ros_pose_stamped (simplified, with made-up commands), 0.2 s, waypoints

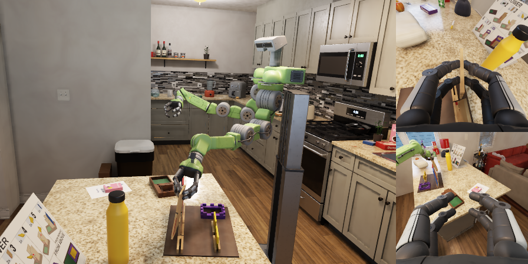R 657 -43 1277, 21 90 -38, 97 -22 -1, 27, tips 18 -22 147, 18 21 146, -18 21 147, -18 -21 147. L 485 828 1137, 22 80 -55, 97 -16 16, 0, tips 18 6 145, 18 -8 146, -18 -8 146, -18 7 145. Base. Camera 389 1831 1620, 4 -97 -24, -100 -6 4
right_pose: {position: {x: 0.6575, y: -0.0426, z: 1.2765}, orientation: {x: -0.650, y: -0.516, z: -0.435, w: 0.349}}
right_gripper: {position: 0.0272}
right_thumb: {thumb_x: 0.0184, thumb_y: -0.0217, thumb_z: 0.1469}
right_index: {index_x: 0.0184, index_y: 0.0215, index_z: 0.1463}
right_middle: {middle_x: -0.0184, middle_y: 0.0211, middle_z: 0.1466}
right_ring: {ring_x: -0.0184, ring_y: -0.0210, ring_z: 0.1466}
left_pose: {position: {x: 0.4852, y: 0.8283, z: 1.1374}, orientation: {x: -0.647, y: -0.597, z: -0.403, w: 0.249}}
left_gripper: {position: 0.0000}
left_thumb: {thumb_x: 0.0184, thumb_y: 0.0065, thumb_z: 0.1451}
left_index: {index_x: 0.0184, index_y: -0.0085, index_z: 0.1458}
left_middle: {middle_x: -0.0184, middle_y: -0.0081, middle_z: 0.1456}
left_ring: {ring_x: -0.0184, ring_y: 0.0069, ring_z: 0.1449}
base: {forward: 0.0000, left: 0.0000, turn_left: 0.000}

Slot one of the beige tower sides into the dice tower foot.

right_pose: {position: {x: 0.6575, y: -0.0426, z: 1.2765}, orientation: {x: -0.650, y: -0.516, z: -0.436, w: 0.349}}
right_gripper: {position: 0.0275}
right_index: {index_x: 0.0184, index_y: 0.0218, index_z: 0.1464}
right_middle: {middle_x: -0.0184, middle_y: 0.0219, middle_z: 0.1464}
right_ring: {ring_x: -0.0184, ring_y: -0.0211, ring_z: 0.1464}
left_pose: {position: {x: 0.5050, y: 0.8299, z: 1.1440}, orientation: {x: -0.678, y: -0.558, z: -0.416, w: 0.235}}
left_thumb: {thumb_x: 0.0184, thumb_y: -0.0245, thumb_z: 0.1238}
left_index: {index_x: 0.0184, index_y: 0.0358, index_z: 0.1102}
left_middle: {middle_x: -0.0184, middle_y: 0.0360, middle_z: 0.1101}
left_ring: {ring_x: -0.0184, ring_y: -0.0343, ring_z: 0.1116}
